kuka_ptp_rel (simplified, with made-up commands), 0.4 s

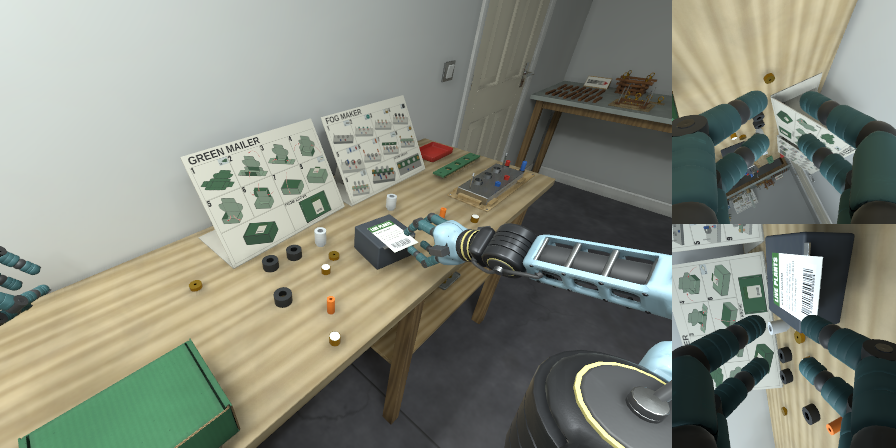R joints 86 121 -108 115 -127 10 31, 430 -575 140, 87 -16 -47, -46 8 -88, 24, tips 19 -20 131, 19 20 131, -19 20 131, -19 -20 131. L joints 93 25 -89 57 -68 54 19, 688 60 222, 38 -58 -72, 89 3 45, 22, tips 19 19 131, 19 -19 131, -19 -19 131, -19 19 131. Torso joints 712. Base. Head -41 35. Camera 119 -60 580, 61 -54 -57, -66 -75 0

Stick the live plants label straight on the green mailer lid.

R: PTP_REL {A1 14.81, A2 -1.98, A3 -16.56, A4 -8.35, A5 -5.01, A6 -4.83, A7 -1.00}
R: GRIP(24.2)
L: PTP_REL {A1 -0.03, A2 0.07, A3 0.02, A4 0.03, A5 0.03, A6 0.00, A7 -0.05}
L: GRIP(21.8)
